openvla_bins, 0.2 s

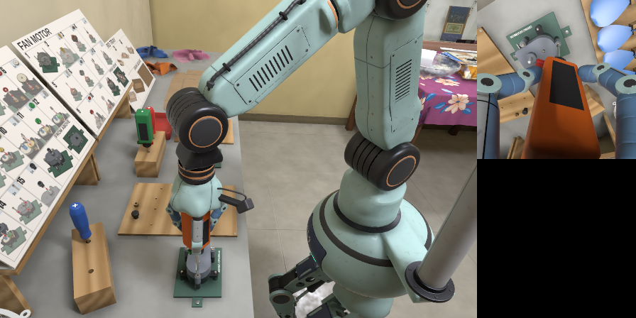R -80 143 576, -8 80 60, -79 32 -53, 41, tips 0 -25 145, 26 20 146, -24 13 146. Base. Camera 671, 8 -80 -60

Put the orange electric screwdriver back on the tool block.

128 127 127 128 123 124 46 127 127 128 128 128 128 128 129 128 128 128 128
